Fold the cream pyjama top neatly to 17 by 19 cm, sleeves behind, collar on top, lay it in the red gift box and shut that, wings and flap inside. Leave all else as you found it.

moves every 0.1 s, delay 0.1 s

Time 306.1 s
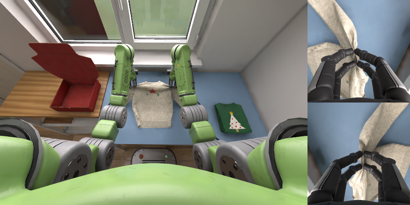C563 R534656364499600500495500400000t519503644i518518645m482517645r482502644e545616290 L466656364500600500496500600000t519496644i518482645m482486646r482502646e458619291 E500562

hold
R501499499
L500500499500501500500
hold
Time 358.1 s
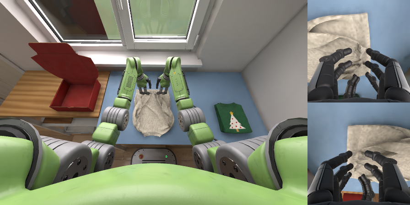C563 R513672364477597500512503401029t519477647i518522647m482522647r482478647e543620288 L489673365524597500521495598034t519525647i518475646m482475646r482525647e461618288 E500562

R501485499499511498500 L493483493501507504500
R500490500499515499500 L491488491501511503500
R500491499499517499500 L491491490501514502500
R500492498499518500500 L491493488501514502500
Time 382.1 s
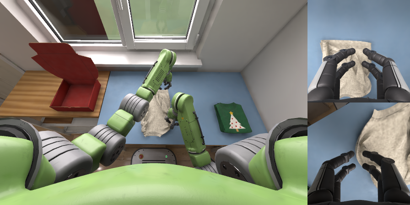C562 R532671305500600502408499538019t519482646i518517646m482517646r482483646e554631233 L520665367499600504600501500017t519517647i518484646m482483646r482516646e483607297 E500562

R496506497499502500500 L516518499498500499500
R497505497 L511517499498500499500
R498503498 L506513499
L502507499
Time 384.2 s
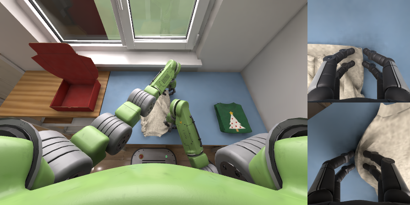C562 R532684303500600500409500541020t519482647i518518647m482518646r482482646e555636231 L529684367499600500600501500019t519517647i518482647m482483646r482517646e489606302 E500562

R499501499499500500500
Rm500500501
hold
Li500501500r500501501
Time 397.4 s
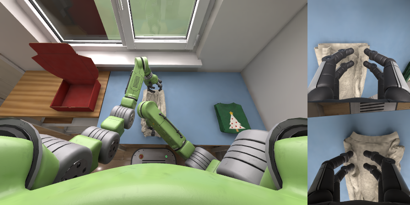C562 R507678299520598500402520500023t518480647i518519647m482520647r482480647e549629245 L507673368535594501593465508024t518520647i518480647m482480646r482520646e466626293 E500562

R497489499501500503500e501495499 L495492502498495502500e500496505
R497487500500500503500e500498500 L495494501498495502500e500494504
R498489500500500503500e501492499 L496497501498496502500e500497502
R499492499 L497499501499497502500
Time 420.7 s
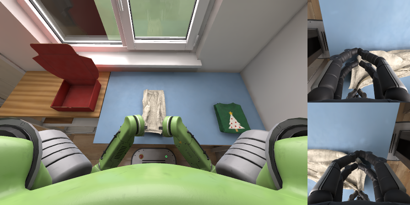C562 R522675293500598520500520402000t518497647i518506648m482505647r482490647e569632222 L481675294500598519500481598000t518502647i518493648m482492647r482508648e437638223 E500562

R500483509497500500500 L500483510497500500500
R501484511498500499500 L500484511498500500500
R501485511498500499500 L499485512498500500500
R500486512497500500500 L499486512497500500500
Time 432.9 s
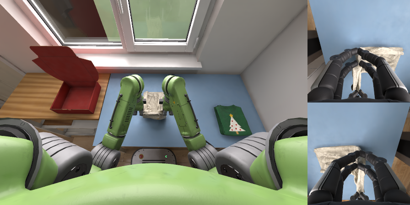C562 R522656317500600501500501400000t518497647i518506648m482504646r482489648e549620249 L480656317499600501500499600000t518502647i518493648m482492647r482508648e455622250 E500562

L500502506 B549500501
B546500500
B538500500
B526500500
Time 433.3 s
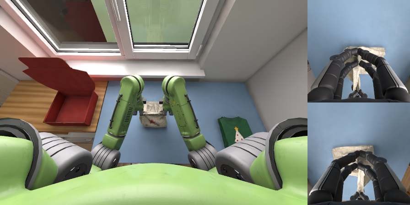C563 R522657314500600500500500400000t518497647i518506648m482504646r482489648e549619244 L480657315499600499500501600000t518502647i518493648m482492647r482508648e455621244 E500562

B511500500
hold
hold
hold
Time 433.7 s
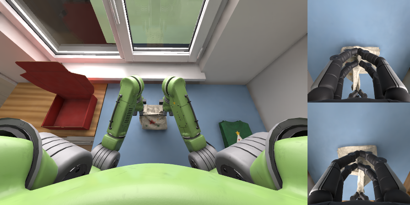C563 R522656314500600500500500400000t518497647i518506648m482504646r482489648e550619247 L480656315499600500500500600000t518502647i518493648m482492647r482508648e454621248 E500562

hold
hold
hold
hold
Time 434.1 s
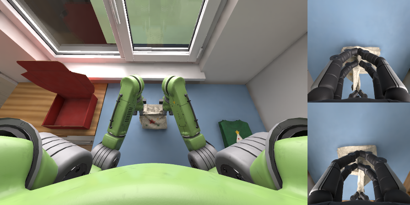C563 R522657315500600500500500400000t518497647i518506648m482504646r482489648e549619248 L480657315499600499500501600000t518502647i518493648m482492647r482508648e455621248 E500562

hold
hold
hold
hold
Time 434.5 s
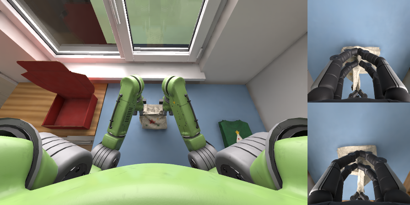C562 R522657315500600500500500400000t518497647i518506648m482504646r482489648e549619248 L480656316499600500500500600000t518502647i518493648m482492647r482508648e455622249 E500562

hold
hold
hold
hold
hold
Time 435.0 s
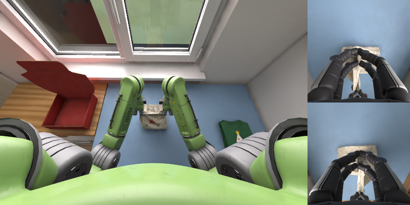C562 R522657315500600500500500400000t518497647i518506648m482504646r482489648e549619248 L480657316499600500500500600000t518502647i518493648m482492647r482508648e455621249 E500562

hold
hold
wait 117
R500501502499500500500 L500501502499500500500
R500502506498500500500 L500503505498500500500
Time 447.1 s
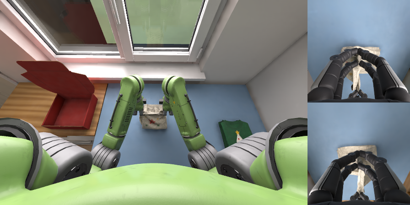C562 R522657315500600500500500400000t518497647i518506648m482504646r482489648e549619248 L480657316499600499500501600000t518502647i518493648m482492647r482508648e455621249 E500562

R500503510497500500500e496495511 L500504509497500500500
R500505512497500500500 L500506512496500500500
R500506515496500500500 L500507514496500499500
R500508516495500500500 L500508515495500499500
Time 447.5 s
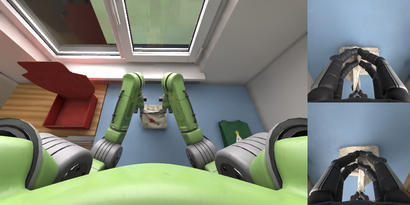C562 R522660320500600495500495400000t518497647i518506648m482504646r482489647e548619253 L480660320499600494500506600000t518502647i518493648m482492647r482508648e456621254 E500562

R501507515494500500500 L501507514494500500500
R501507514493500500500 L501507512493500500500
R501507512493500500500 L501507510493500500500
R500507509493500501500 L500507509493500500500
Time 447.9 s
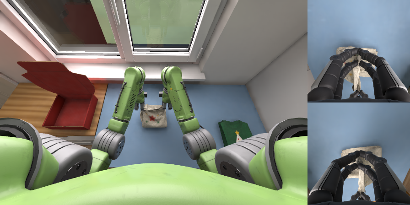C562 R522663326500599484500484401000t518497647i518506648m482504646r482489647e545616263 L480663326500599483500517599000t518502647i518493648m482492647r482508648e458619263 E500562

R500507508493500500500 L500507507493500500500
R500506507493500500500 L500506506493499500500
R500505507493500500500 L500505506493500500500
R501505506493500500500 L500505505493500500500
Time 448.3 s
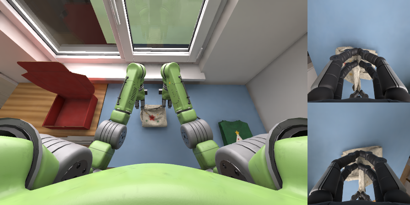C562 R522666330500596473500473404000t518497647i518506648m482504646r482490647e543614272 L480667329500596472500528596000t518502647i518493648m482492648r482508648e460615271 E500562

R501506506493500500500 L500506505493500500500
R501505505493500500500 L501505505493500500500
R501505505493500500500 L501505504493500499500
R500506505493500500500 L500505504493500499500
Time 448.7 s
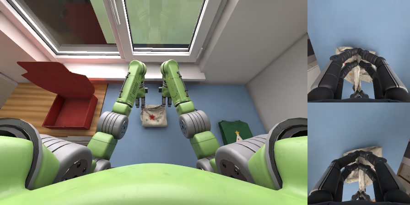C563 R523669332500592462500462408000t518497647i518506648m482504647r482490647e542610280 L481669331500592461500539592000t518502647i518493648m482492648r482507648e462611279 E500562

R500506505493500500500 L500505504493500500500
R501505505493500500500e498498512 L501505504493500500500m500544466e504490521
R501505504493501500500e497491522 L501506504493500500500e502494512
R501505504492500500500e497491523 L500505504493500500500e503495521
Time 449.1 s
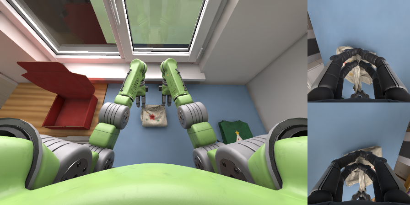C563 R523672334500588452500452412000t518497647i518506648m482504647r482490647e540608288 L481672333500587451500549587000t518502647i518493648m482491648r482507648e463607288 E500562

R500505504493500500500e497493522 L500505504493500500500e503493521
R500504503494500500500 L501504503494500500500
R501503502495500500500 L500503502495500500500
R501503501496500500500 L500502501496500500500
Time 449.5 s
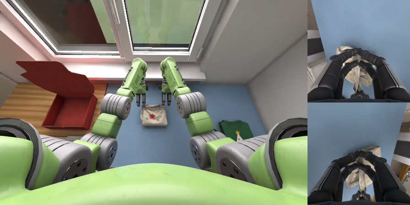C563 R523673336500582442500442418000t518497647i518506648m482504647r482490647e539603297 L481673334500582442500558582000t518502647i518493648m482491648r482507648e465604296 E500562

R500502500497500500500 L501501500497500500500
R500500500498500500500 L501501499498500500500
hold
hold
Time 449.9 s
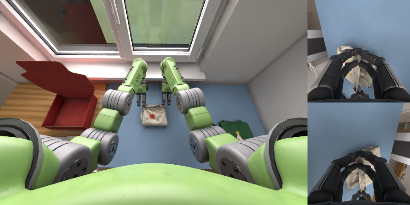C563 R523674337500579439500439421000t518497647i518506648m482504647r482490647e538602302 L481674335500579439500561579000t518502647i518493648m482491648r482507648e465603300 E500562

hold
hold
hold
R501500499
hold
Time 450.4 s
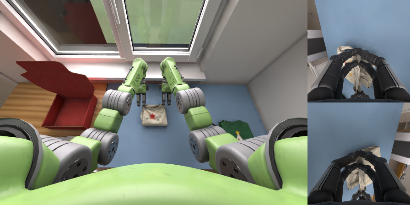C563 R523674337500579439500439421000t518497647i518506648m482504647r482490647e538602302 L481674335500579439500561579000t518502647i518493648m482491648r482507648e465603300 E500562

hold
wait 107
R500500499 L499500500
R499501500 L498501502
R499502502 L498502503
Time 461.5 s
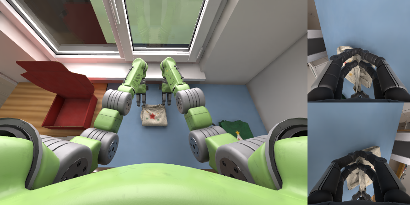C563 R523674337500579439500439421000t518497647i518506648m482504647r482490647e539603302 L481674335500579439500561579000t518502647i518493648m482491648r482507648e465603300 E500562

R498502503 L498503503
R498502503 L498504503501500500500
R498503502501500500500 L498503504
R498503502 L498503503
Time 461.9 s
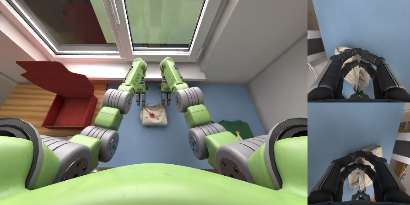C563 R523675338500579439500439421000t518497647i518506648m482504647r482490647e538603304 L480676337500579439500561579000t518502647i518493648m482491648r482507648e465604302 E500562

R498503502 L498503503
R499502502 L498502503
R499501502501500501500 L498501502
L499500500
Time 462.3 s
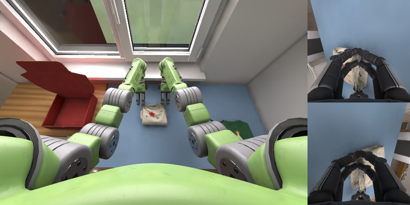C563 R522677340500579439500439421000t518497647i518506648m482504647r482490647e537605305 L480677339500579439500561579000t518502647i518493648m482491648r482507648e465605304 E500562

L500500499501499500500
L500499498
hold
hold
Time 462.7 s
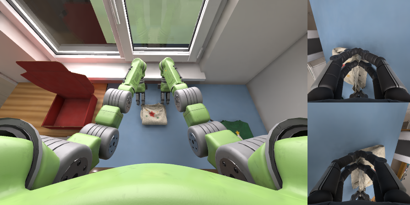C563 R522677340500580440501440420000t518497647i518506648m482504647r482490647e538605305 L480677339501580440500560580000t518502647i518493648m482491648r482507648e465606304 E500562

hold
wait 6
R500499500501500500500 L500499501501501500500
R500499502502500500500t500524483i500463473m500468476r500537475 L500499502502501500500t500477484i500536474m500537475r500463475
R500499503502500500500t500504494i500487490m500490492r500515491 L500498502502500500500t500497494i500513490m500514490r500487490
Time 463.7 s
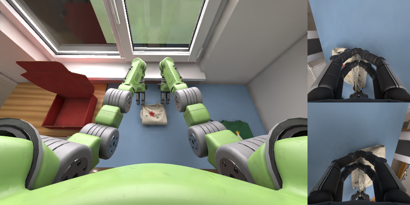C563 R522677341500580440501440420000t518497647i518506648m482504647r482490647e538605305 L479677340500580441500559580000t518502647i518493648m482491648r482507648e465606304 E500562

R500499503503500499500t500485499i500510497m500512499r500494498 L500498502502500500500t500516499i500491498m500492498r500509498
R500498503t500483500i500515499m500516500r500488499 L499498503503500500500t500518500i500485500m500487499r500515499
R501498502502500500500m500518502r500486501 L500499503503500500500m500485501r500516501
R501498502503500500500m500510501r500491501 L500499502502500500500m500491501r500509501
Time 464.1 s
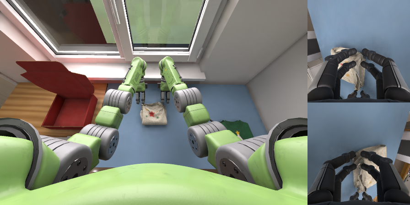C563 R521677342500582443500443418017t518482646i518515646m482516646r482483646e537606305 L479677342500583444500556583018t518518646i518484646m482483646r482516646e465606303 E500562

R500499502503500500500i500504501m500503501r500498501 L500499502502500500500m500498500
R500499503502500500500 L500498503503500500500i500499500m500501500r500499500
R500498503502501500500m500499500 L500498502
R500498503503501500500 L500498502502500500500
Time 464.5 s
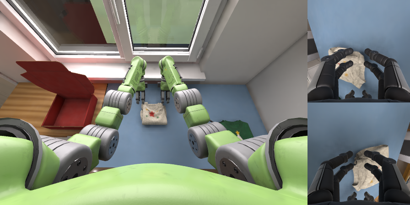C563 R522677344500584446500446416026t518479646i518521647m482522647r482479647e538607304 L479677343500584446500554584027t518521646i518479647m482478646r482522646e464607303 E500562

R500499502503500500500e500499501 L500499503503500500500
R500499502e500496502 L500499503503500500500
R500498502502500500500 L500498502e501497502
L499498501501500501500e501496503
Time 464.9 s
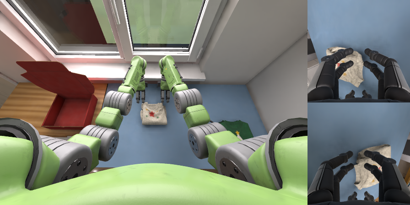C563 R522677346500586449500449414026t518479646i518521647m482521646r482479647e538607304 L480677345500586449500551586027t518521646i518479647m482479646r482521646e464608302 E500562

Le501498502
hold
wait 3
R501498499502500500500t500494500i500506500m500506500r500494500 L498498498502500498500t500496500i500505500m500504500r500496500
R501497499503500500500t500490500i500510500m500510500r500490500 L496496498504500497500
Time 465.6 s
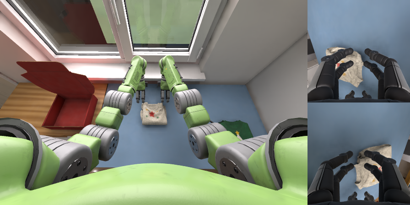C563 R522677346500586450500450414026t518479646i518521647m482521646r482479647e538607304 L479677346499586450500550586027t518521646i518479647m482479646r482521646e465608302 E500562

R501495498504500500500 L492494496506500495500t500496500m500505500r500496500
R501493497505500500500m500505500 L490493495507499494500t500497499i500505498m500505498r500495498
R501492496506500500500 L488493494509499492500t500489496i500516493m500516494r500484494
R501492496507499500500 L487493493510499491500t500498499i500504499m500503499r500497499
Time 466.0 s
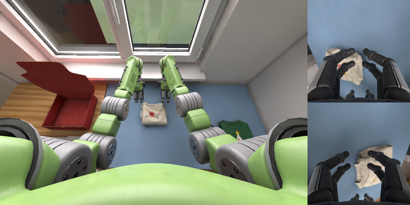C563 R522676346500589455500455411045t518469646i518530647m482531647r482470647e539608299 L477675345506590457502543590016t518516646i518484646m482484646r482516646e461611295 E500562

R501493496507499500500 L488496491509498490500t500494498i500509497m500509497r500491497
R501494496507500500500 L491498491508498489500t500505503i500491504m500492504r500508504
R501495496508500500500 L492499490507498488500
R501496496508500500500 L492500489506497487500
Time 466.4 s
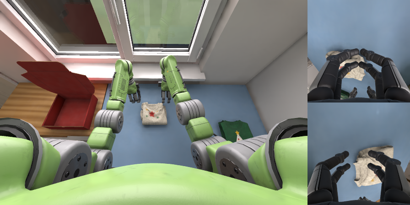C563 R522673346500593464500464407046t518469646i518531647m482531647r482469647e540611292 L472674343519593469505530595001t518510644i518493643m482492643r482507643e455617283 E500562

R501497495507500500500 L492501487505497487500
R500498494507500500500 L493501486505497487500m500499500
R500498493507500500500 L494502485505497487500
R500498492508500500500 L494503483505497487500
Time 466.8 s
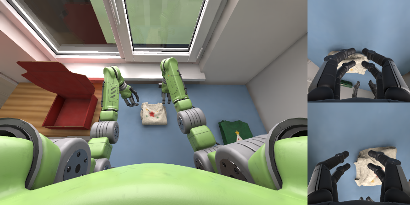C563 R523672344500597476500476403046t518469646i518531647m482531647r482469647e541616284 L469674338540590480506519598015t518515647i518484647m482484647r482515647e450623273 E500562

R500499491508500500500 L495504482506497487500
R500499489507500500500 L495505481506497487500
R500499489507500500500 L496506479505497486500
R500498489507500500500e504504478 L497507479505497487500e501517476
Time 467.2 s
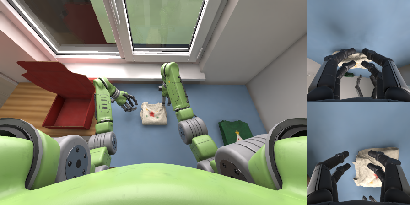C562 R522671341500599488500488401046t518469646i518531647m482531647r482469647e543621275 L467675331558581490504509599016t518516647i518484647m482484647r482516647e448629262 E500562

R499499490507500500500e504501479 L498507480505497489500e503527478
R499500491505500500500 L498507482504498490500
R500499493504500500500 L499505486503499492500
R500498495503500500500 L500503491502499495500
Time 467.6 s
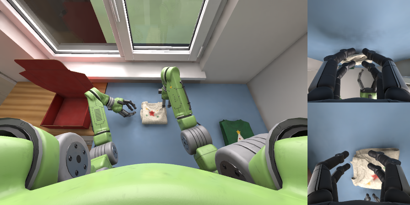C562 R522668338500600498500498400046t518469646i518531647m482531647r482469647e544619267 L466675323571570498501501600016t518516647i518484647m482484647r482516647e449636252 E500562

hold
hold
L500500499
hold
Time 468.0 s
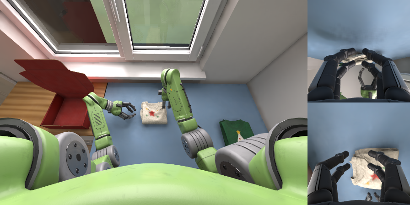C562 R522668336500600500500500400046t518469646i518531647m482531647r482469647e545620264 L466676321575567500500500600016t518516647i518484647m482484647r482516647e450640250 E500562

Lm500490500r500510500
Lm500487501r500513501
Lm500482503r500518503
Lm500482502r500518502
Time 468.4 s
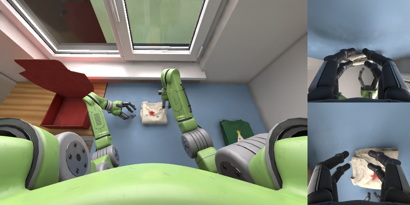C562 R522668336500600500500500400046t518469646i518531647m482531647r482469647e545620264 L466676321574567500500500600016t518516647i518484647m482475647r482525647e450640250 E500562

Lm500482501r500518501
Lm500482500r500518500
Lm500482499r500518499
Lm500486499r500514499
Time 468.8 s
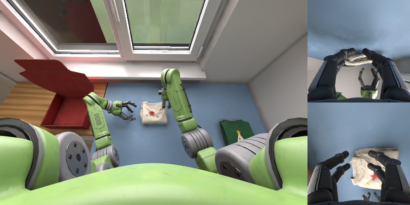C562 R522668336500600500500500400046t518469646i518531647m482531647r482469647e545620264 L466676321574567500500500600016t518516647i518484647m482452649r482548649e450640250 E500562

Lm500489499r500511499
Lm500492499r500508499
Lm500493500r500507500
Lm500494500r500506500
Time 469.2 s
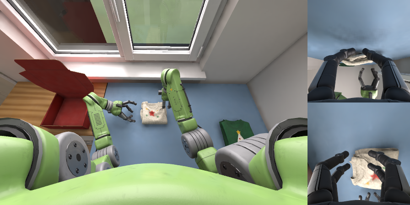C562 R522668336500600500500500400046t518469646i518531647m482531647r482469647e545620264 L466676321574567500500500600016t518516647i518484647m482439648r482561648e450640250 E500562

Lm500494499r500506499
Lm500493499r500507499
L501500499500501500500m500493499r500507499
L502500500500502501500m500495499r500505499
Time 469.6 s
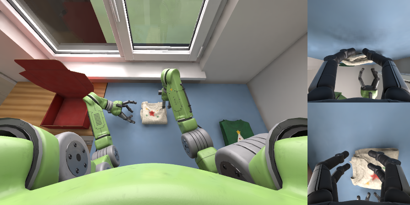C562 R522668336500600500500500400046t518469646i518531647m482531647r482469647e545620264 L466676321574567500500500600016t518516647i518484647m482429647r482571647e450640250 E500562

L505499500500503501500
L507499500500505501500
L508500500500506502500
L509500500500505502500
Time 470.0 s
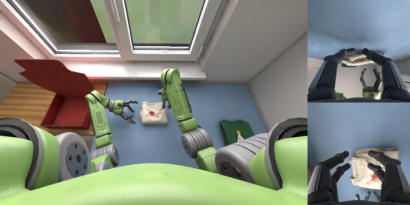C562 R522668336500600500500500400046t518469646i518531647m482531647r482469647e545620264 L468677321573568495506500600016t518515647i518484647m482426647r482574647e450640251 E500562

L510500500500505501500
L510500499500505501500
L511499499500505501500
L511499499501504501500
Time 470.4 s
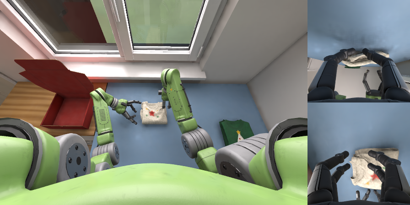C562 R522668336500600500500500400046t518469646i518531647m482531647r482469647e545620264 L473677321571570490514501599015t518515647i518484647m482426647r482574647e450639253 E500562

L512500499501503501500
L514500499500503501500
L515500499500503501500
L516499499500503501500
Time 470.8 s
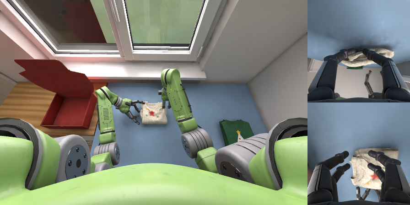C562 R522668336500600500500500400046t518469646i518531647m482531647r482469647e545620264 L478677321569571486519500598015t518515647i518484647m482426647r482574647e450639254 E500562

L516499498501503501500
L516499498501502501500
Re500499501 L513500498500501501500e502505501
L510499499500501500500
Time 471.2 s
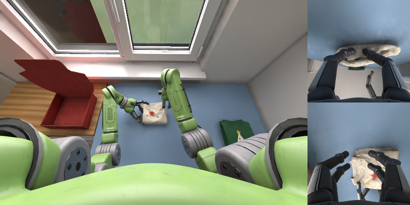C562 R522668336500600500500500400046t518469646i518531647m482531647r482469647e545620264 L484677320568572484523500597015t518515647i518484647m482426647r482574647e451640254 E500562

L505499499500501500500
hold
hold
hold
hold
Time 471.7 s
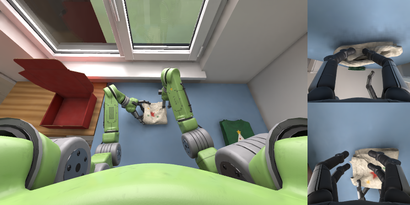C562 R522667336500600500500500400046t518469646i518531647m482531647r482469647e545619264 L487676320567572483524500597015t518515647i518484647m482426647r482574647e452640254 E500562

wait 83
L496499500
L491499500
L487499500
L484498501
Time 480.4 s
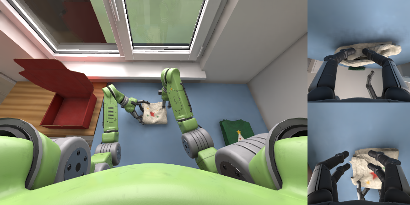C562 R522667336500600500500500400046t518469646i518531647m482531647r482469647e545619264 L485676320567572483524500597015t518515647i518484647m482426647r482574647e451640254 E500562

L484497502501500501500
L486496502501499502500
L491495502501499503500
L496497500
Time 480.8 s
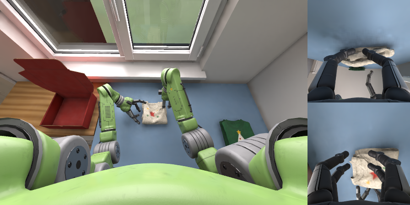C562 R522667336500600500500500400046t518469646i518531647m482531647r482469647e545619264 L478675321566573484523500597015t518515647i518484647m482426647r482574647e450638255 E500562

hold
hold
L500496500500499502500t500506500i500493500m500501500r500499500e500494499
L499492501501498504500t500516500i500485500m500507500r500493500
